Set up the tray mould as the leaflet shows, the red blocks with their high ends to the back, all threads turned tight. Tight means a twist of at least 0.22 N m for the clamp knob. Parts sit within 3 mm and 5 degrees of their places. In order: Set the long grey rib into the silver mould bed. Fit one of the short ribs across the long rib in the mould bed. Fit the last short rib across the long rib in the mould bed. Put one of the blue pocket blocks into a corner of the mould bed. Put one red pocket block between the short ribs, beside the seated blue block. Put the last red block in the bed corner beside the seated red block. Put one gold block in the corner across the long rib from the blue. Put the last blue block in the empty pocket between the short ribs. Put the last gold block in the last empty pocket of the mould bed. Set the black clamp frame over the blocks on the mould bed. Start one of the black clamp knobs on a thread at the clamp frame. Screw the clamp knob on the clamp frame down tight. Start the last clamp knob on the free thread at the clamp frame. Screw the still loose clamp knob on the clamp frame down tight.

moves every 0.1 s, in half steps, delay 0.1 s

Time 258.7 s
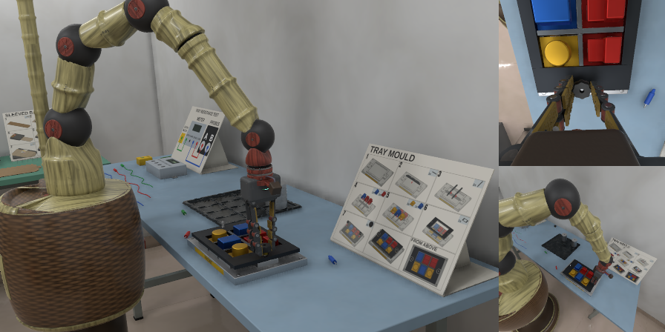C514 R499631568498600500593501537030e436481590

R496496501498614499500
R496496501498616499500
R496496501498616499500
R496496501498616499500
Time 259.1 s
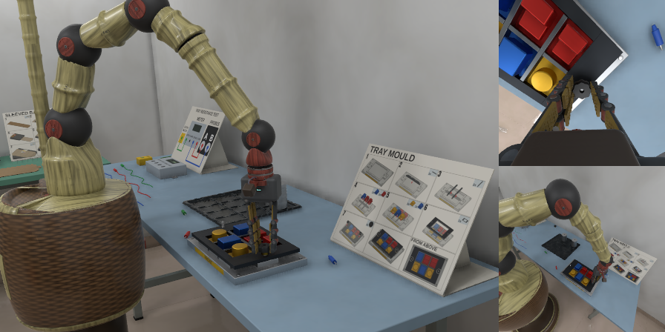C514 R499631568499600500590501457030e436481590

R494496501498616499500
R494496501498616499500
R494496501496616499500
R495496503496616499500
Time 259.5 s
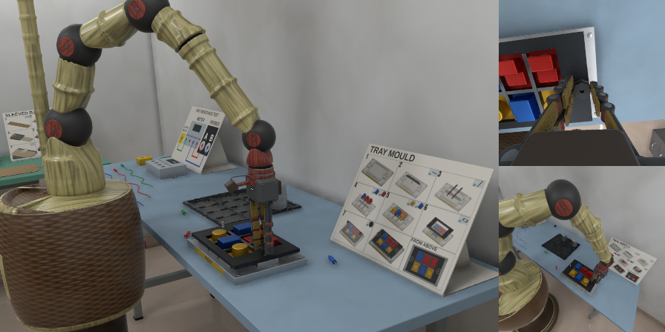C514 R499631567499600501529501404030e436481589

R493496504496616499500
R493496504496616501500
R493496504496616501500
R493496504496616501500
